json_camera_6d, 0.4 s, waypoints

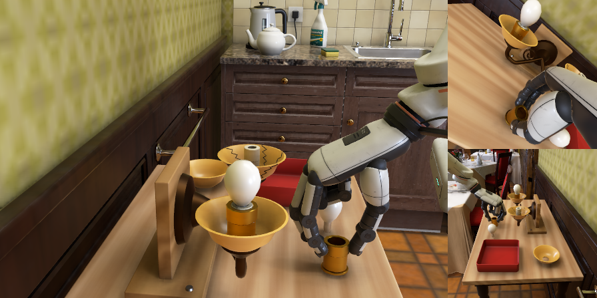R 173 142 702, -1 94 33, -99 -5 11, 30, tips 22 40 176, 34 91 177, 9 92 178, -14 61 79, -31 59 72. Camera 413, 1 -94 -33
{"arm": {"position": [0.173, 0.142, 0.702], "rotation": [-0.118, 0.328, -0.937, -0.993, -0.048, 0.108], "gripper": 0.030, "thumb": [0.022, 0.040, 0.176], "index": [0.034, 0.091, 0.177], "middle": [0.009, 0.092, 0.178], "ring": [-0.014, 0.061, 0.079], "little": [-0.031, 0.059, 0.072]}}

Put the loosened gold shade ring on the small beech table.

{"arm": {"position": [0.173, 0.145, 0.704], "rotation": [-0.118, 0.327, -0.938, -0.993, -0.048, 0.108], "gripper": 0.015, "thumb": [0.023, 0.055, 0.172], "index": [0.032, 0.084, 0.175], "middle": [0.008, 0.082, 0.175], "ring": [-0.015, 0.061, 0.079], "little": [-0.030, 0.059, 0.073]}}
